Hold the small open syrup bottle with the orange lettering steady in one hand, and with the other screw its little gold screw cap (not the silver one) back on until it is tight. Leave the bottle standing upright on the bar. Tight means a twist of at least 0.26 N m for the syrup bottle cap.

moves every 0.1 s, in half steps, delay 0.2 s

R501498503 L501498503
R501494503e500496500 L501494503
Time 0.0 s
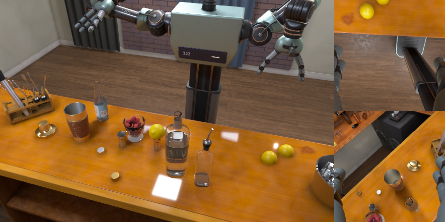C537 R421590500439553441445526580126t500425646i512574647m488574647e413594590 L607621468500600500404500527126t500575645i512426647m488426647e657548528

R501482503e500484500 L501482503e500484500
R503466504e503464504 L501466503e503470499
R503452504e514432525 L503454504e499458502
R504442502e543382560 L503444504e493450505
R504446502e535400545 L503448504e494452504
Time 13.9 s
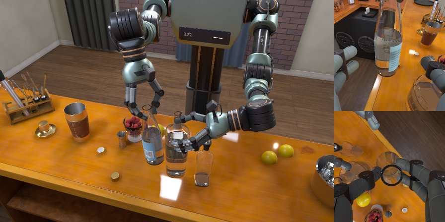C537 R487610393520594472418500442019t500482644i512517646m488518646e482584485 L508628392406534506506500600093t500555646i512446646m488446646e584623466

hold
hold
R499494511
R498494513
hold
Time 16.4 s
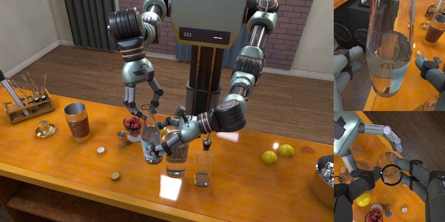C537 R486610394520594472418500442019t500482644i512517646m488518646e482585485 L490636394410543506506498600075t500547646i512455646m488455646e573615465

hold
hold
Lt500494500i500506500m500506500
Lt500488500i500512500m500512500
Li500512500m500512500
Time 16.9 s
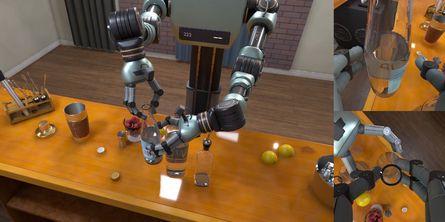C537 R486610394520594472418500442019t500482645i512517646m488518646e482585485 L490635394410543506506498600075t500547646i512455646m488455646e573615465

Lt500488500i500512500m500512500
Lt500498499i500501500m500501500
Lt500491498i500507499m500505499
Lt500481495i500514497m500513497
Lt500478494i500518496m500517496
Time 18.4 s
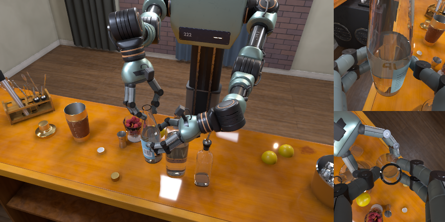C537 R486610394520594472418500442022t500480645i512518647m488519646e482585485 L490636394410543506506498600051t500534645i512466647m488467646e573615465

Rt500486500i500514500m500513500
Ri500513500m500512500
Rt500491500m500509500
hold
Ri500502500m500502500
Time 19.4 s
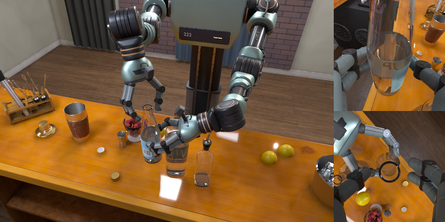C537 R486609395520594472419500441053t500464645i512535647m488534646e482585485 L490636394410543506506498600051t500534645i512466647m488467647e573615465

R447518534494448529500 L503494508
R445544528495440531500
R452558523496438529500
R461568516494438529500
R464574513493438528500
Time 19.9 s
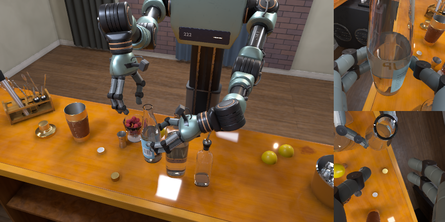C537 R472612402509596475457481412053t500464645i512535647m488535646e478594486 L490636394410543506506498600051t500534645i512466647m488467647e573616465

R469578511493438528500
R474580511494438526500
R478584513496436525500
R477584515499436524500
R477586519502436523500
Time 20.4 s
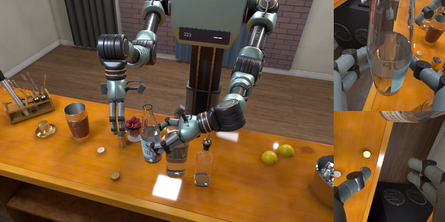C537 R463632403501596472513472405053t500464645i512535647m488535646e477610490 L490636394410543506506498600051t500534645i512466647m488467647e573616465

R477584522504434522500
R481584524507434522500
R483582525508434520500
R484586528509434518500
R485580526508438515500
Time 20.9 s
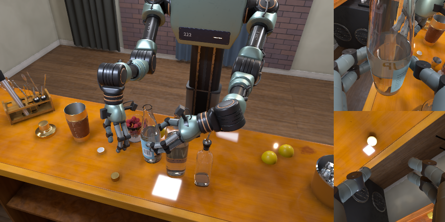C537 R456659409497597476575486435053t500464645i512535647m488535646e476625498 L490636394410543506506498600051t500534645i512466647m488467647e573616465

R485578524509444513500
R487570520506454510500
R492562512504470506500
R497546505502486505500
R500522504501494503500
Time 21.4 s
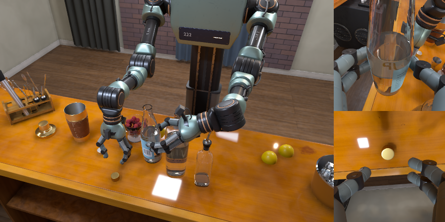C537 R453679413497598481596498473053t500464645i512535647m488535646e474630502 L490636394410543506506498600051t500534645i512466647m488467647e573616465

R503504504
hold
hold
hold
hold
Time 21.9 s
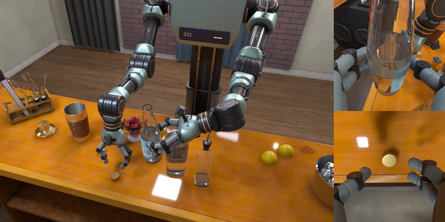C537 R452684413496598482597500477053t500464645i512535647m488535646e474631502 L490636394410543506506498600051t500534645i512466647m488467647e573616465

R504494502
R503494499
hold
hold
hold
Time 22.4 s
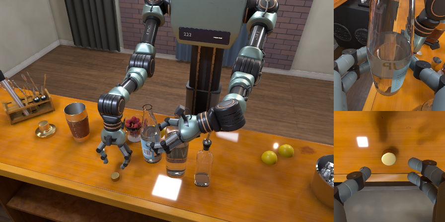C537 R452683412496598482597500477053t500464645i512535647m488535646e474630501 L490636394410543506506498600051t500534645i512466647m488467647e573616465

R499522502499500502500t500505500i500495500m500495500
R495548497
R495554493t500501500i500499500m500499500
R496548494t500506499i500495499m500496499
R501536498t500500501i500499500m500500501
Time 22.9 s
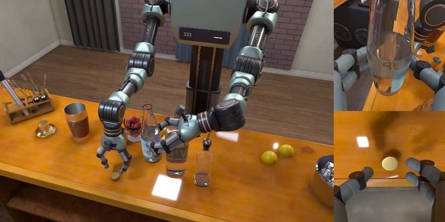C537 R451691411495598482597500477046t500468645i512531647m488531646e474629501 L490635394410543506506498600051t500534645i512466647m488467647e573616465

R502524501t500505499i500496499m500496499
R503506504t500499500i500500501m500500501
Rt500499500
hold
Ri500501500
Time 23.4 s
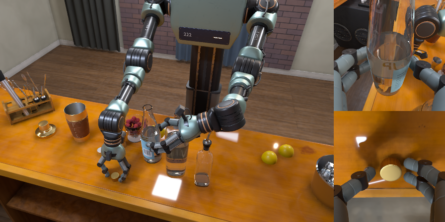C537 R451698409496598482597500477041t500471645i512528646m488529646e472621496 L490636394410543506506498600051t500534645i512466647m488467647e573616465

hold
hold
R503496508t500508500i500495500m500494499
Rt500510500
Rt500505500m500494500
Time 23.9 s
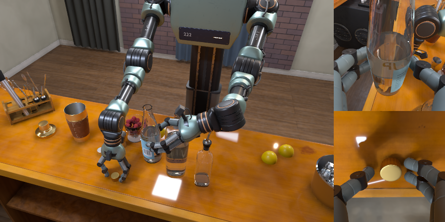C537 R451698409496598481597500477043t500470645i512529646m488530647e472621496 L490636394410543506506498600051t500534645i512466647m488467647e573616465

Rt500504500i500495500m500495500
Ri500495500m500495500
Ri500495500m500496500
Rt500502499i500499499m500498499
Rt500506498i500497499m500497499
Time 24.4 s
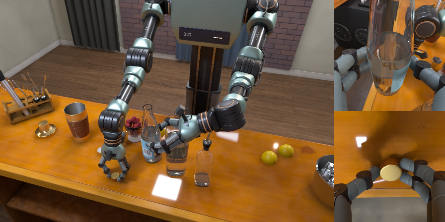C537 R451698409496598481597500477027t500478646i512523647m488522647e472621496 L490636394410543506506498600051t500534645i512466647m488467647e573616465

Rt500507498i500497499m500497499
Ri500496499m500496499
Ri500495499m500495499 Lm500520494
hold
hold
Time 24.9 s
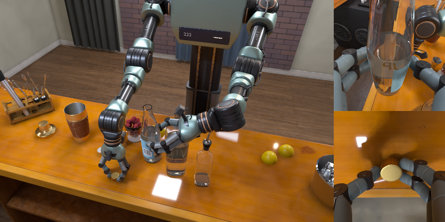C537 R451698409496598482597500477025t500480645i512523646m488521646e472621496 L490636394410543506506498600051t500534645i512466647m488467647e573616465

hold
R503486508
R503470508497498501500
R507444508497494501500
R512420508499488502500 L504494505
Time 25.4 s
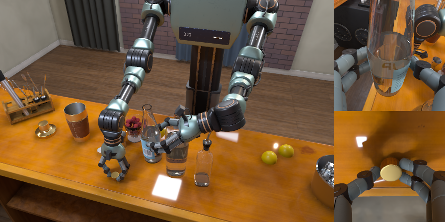C537 R451697409495598481597500478025t500480645i512522646m488521647e472622497 L490636394410543506506498600051t500534645i512466647m488467646e573616465

R517396497495478504500 L508498497496498500500
R522382487495468506500 L513500488488496501500
R525374481494462508500 L515502483481496502500
R528378481494460508500 L514502480475498501500
R529374483494458508500 L514502482473500500500
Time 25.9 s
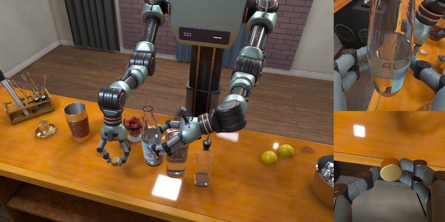C537 R454672407496597477600503497025t500480645i512522646m488521647e475627499 L491636392410543502504503600051t500534645i512466647m488467646e574616465

R529378488495458506500 L512500486476500499500
R531376491495458506500 L511500488478498500500
R532376494497456505500 L508500488482498500500
R535376498497454505500 L507500490488496501500
R538378499495454504500 L506500492494496504500
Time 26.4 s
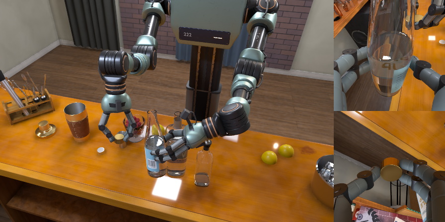C537 R462639402500596470593511536025t500480645i512522646m488521647e477617493 L494638386410543492503525597051t500534645i512466647m488467646e575618466

R542382501495452502500 L505498498
R549382500493450501500
R555392497489450499500
R561400495487452495500
R558422496488458494500
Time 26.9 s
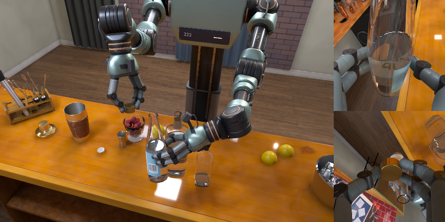C537 R474607401511594468567517572025t500480645i512522646m488521647e478597487 L495639383410541489501529596051t500534645i512466647m488467646e576618465

R555442494487466495500
R540478491488476496500
R524508492495488497500
R511514497499494497500
R503504504498498499500 L502494505
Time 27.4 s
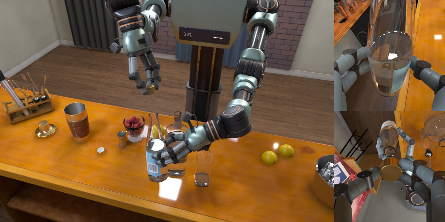C537 R488593397526590464542523588025t500480645i512522646m488521647e480584485 L495639383410541489501529596051t500534645i512466647m488467646e576618465

hold
hold
hold
R502498505
L504494506
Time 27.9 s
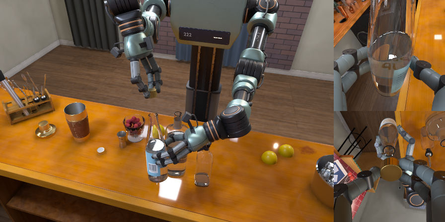C537 R488594397527589464540523588025t500480645i512522646m488521647e481585485 L495639383410541489501529596051t500534645i512466647m488467646e576618465

L504492506
hold
hold
hold
R499512502495498488500
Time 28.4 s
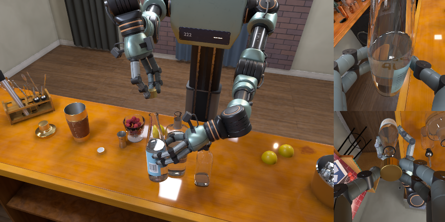C537 R489594396527589464540523588025t500480645i512522646m488521647e481585485 L495639383410541489501529596051t500534645i512466647m488467646e576618465

R497528496489494477500
R494536495488492471500
R493536496488492471500
R494532499490494475500
R497524501491496482500
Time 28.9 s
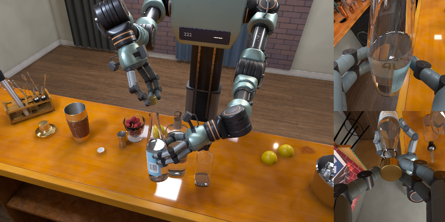C537 R488600394542581460541523588025t500480645i512522646m488521647e477592486 L495639383410541489501529596051t500534645i512466647m488467646e576618465

R503516504494498490500
R505510503
R511502501 L504494506
R516498499501500503500
R517496497506502514500
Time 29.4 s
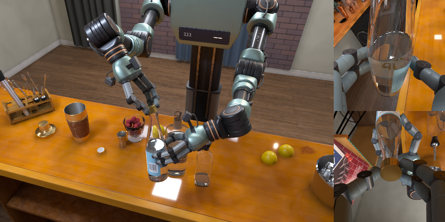C537 R488606393552574457541523588025t500480645i512522646m488521647e473600488 L495639383410541489501529596051t500534645i512466647m488467646e576618466

R514496498511506526500
R513496500513508531500
R512498504512508529500t500505499i500496499
R506502505509506522500t500504499i500497499m500496499
R502508505506504514500m500497499
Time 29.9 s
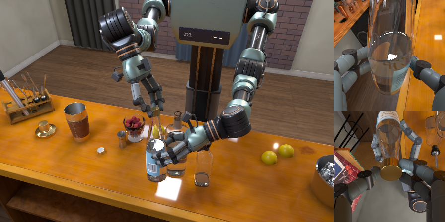C537 R491606392536585462540523589025t500480645i512522646m488521647e479593486 L495639383410541489501529596051t500534645i512466647m488467646e576618465

R498510504503502508500t500504499
R495506504
R497504505
R499500506
hold
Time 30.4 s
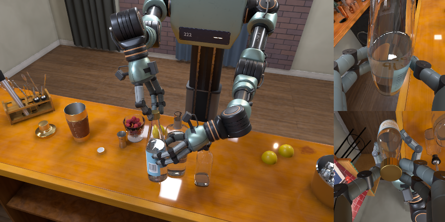C537 R490608391527590465540523589025t500479645i512522646m488521646e482589485 L495639383410541489501529596051t500534645i512466647m488467646e576618465

R503496508500500500500
Rt500503499i500498500
Rt500501500i500499500m500499500 Li500522494m500519496
Rt500499500i500501500m500501500
Rt500498500i500502500m500502500
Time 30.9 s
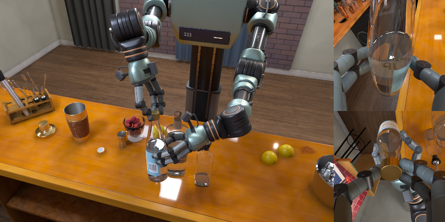C537 R491609391527590465540523589026t500479645i512523646m488521646e482589485 L495639383410541489501529596051t500534645i512466647m488467646e576618465

Rt500497500i500503500m500503500
Rt500496500i500504500m500504500
Rt500496500
Rt500496500i500501500
hold
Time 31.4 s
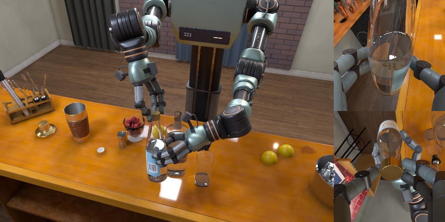C537 R491609391527590465540523589034t500475646i512526647m488525647e482589485 L495639383410541489501529596051t500535645i512466646m488467646e576618465

hold
hold
R500496509502502505500 L502494510
R500496513505502512500 L500492513
R502494514507502517500 L499492515
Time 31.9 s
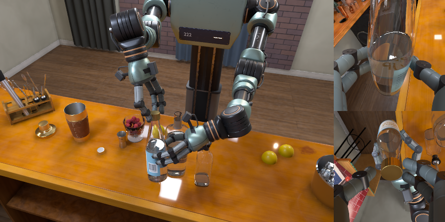C537 R490609391525590465541523588038t500472646i512527647m488526647e482589485 L495639383410541489501529596051t500535645i512466646m488467646e576618466

R502494514507502517500 L499492515
R501496516507502517500 L499492515
R499496515506502514500 L500492513
hold
R502498510501500503500
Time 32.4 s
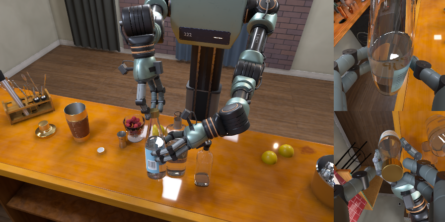C537 R490608393512595470539523589038t500472646i512527647m488526647e486585485 L494638385410541489501529596051t500535645i512466646m488467646e575621467

R501498507
hold
hold
hold
L501494507
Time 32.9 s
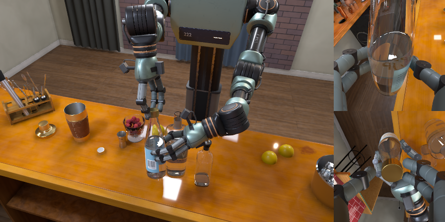C537 R490608394510595472539523589038t500472646i512527647m488526647e487583485 L494639386410541489501529596051t500535645i512466646m488467646e575621468

R500500509
R501500512
R501500512 L502494505
hold
hold
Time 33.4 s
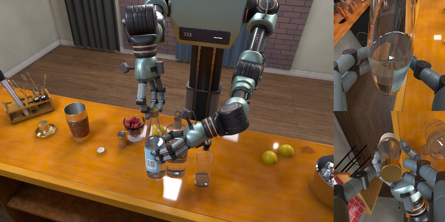C537 R490608394510595472539523589038t500472646i512527647m488526647e487584485 L494639386410541489501529596051t500535645i512466646m488467646e575621468

R504498506t500502500i500498500m500498500
R504500505t500511500i500490500m500489500
R504498506t500504499i500498499m500497499
Rt500511496i500491497m500491497
Rt500518492i500485495m500485495
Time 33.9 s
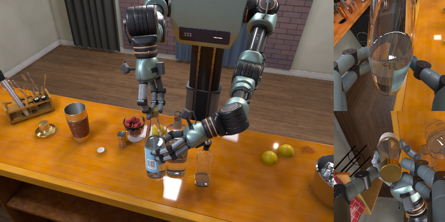C537 R490609394510595472539523589027t500477646i512522647m488522647e487584485 L494639386410541489501529596051t500535645i512466646m488467646e575621468

Rt500523490i500481494m500481494
Rm500483494
hold
Rt500522491
R501496507500504500500
